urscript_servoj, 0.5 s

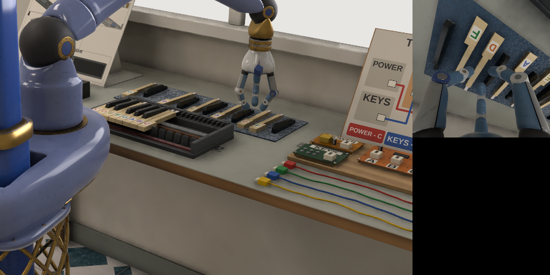R joints 13 62 -39 64 37 66 -126, 564 -317 51, -1 0 -100, 26 97 0, 32, tips 0 -24 147, 21 12 147, -21 12 147. Torso joints 515. Base. Camera -1140 -750 611, 89 29 -35, 33 -94 5
servoj([0.2276, 1.0789, -0.6784, 1.1181, 0.6457, 1.1537, -2.2049])
rq_move(198)
set_thumb([0.000, -0.024, 0.147])
set_index([0.021, 0.012, 0.147])
set_middle([-0.021, 0.012, 0.147])
set_torso([0.515])
set_base([0.000, 0.000, 0.0000])

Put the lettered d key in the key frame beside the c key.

servoj([0.2273, 1.0853, -0.6735, 1.1207, 0.6512, 1.1341, -2.2059])
set_index([0.020, 0.013, 0.147])
set_middle([-0.021, 0.013, 0.147])
